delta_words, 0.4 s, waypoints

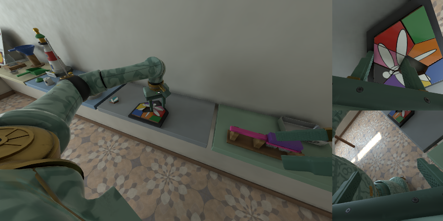R 231 207 120, -75 57 35, 62 39 68, 110. L -44 411 466, 0 100 0, -93 0 -37, 53. Camera 436, 0 68 73, 100 0 0

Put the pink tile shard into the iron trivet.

R right 0 L right 1 up 1 away 1 ccw 1 open 15
